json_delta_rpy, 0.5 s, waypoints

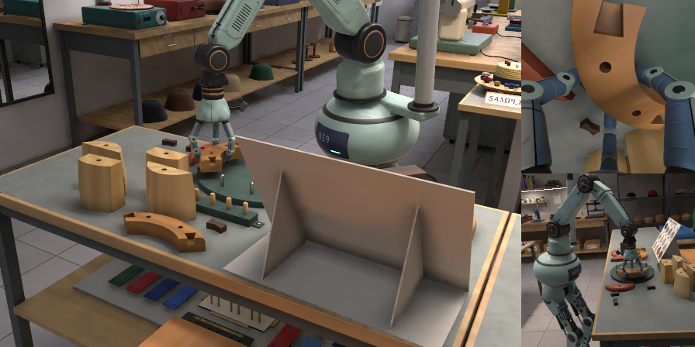R 493 -6 61, 1 4 -100, 60 80 4, 69, tips 0 -41 146, 37 21 149, -36 24 147. Base. Camera 1199 1195 591, -54 -75 -39, -82 58 2

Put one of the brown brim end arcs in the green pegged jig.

{"arm": {"position": {"x": 0.0, "y": 0.0, "z": -12.8}, "grip": 0.38, "thumb": {"thumb_x": 0.0, "thumb_y": 9.9, "thumb_z": -1.7}, "index": {"index_x": -18.1, "index_y": -9.6, "index_z": -4.3}, "middle": {"middle_x": 16.0, "middle_y": -6.5, "middle_z": -3.4}}}
